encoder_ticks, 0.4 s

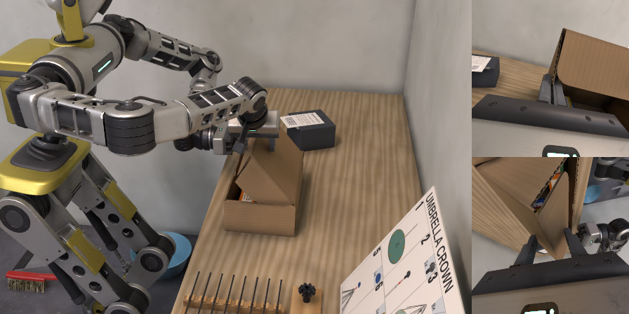R joints 97 30 -98 90 -66 58 -40, 486 -10 184, 2 53 -85, -100 -4 -5, 54. L joints 58 39 -108 119 -43 -96 109, 467 140 124, 100 8 4, 8 -100 3, 2. Torso joints 320. Base. Camera 695 -1247 858, -18 85 -49, 98 20 -1
3148,2394,932,3068,1294,2707,1588,54,2703,2490,817,3402,1559,951,3292,2,320,0,0,2048

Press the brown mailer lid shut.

3145,2396,932,3068,1293,2704,1583,53,2702,2489,815,3399,1552,950,3294,22,320,0,0,2048
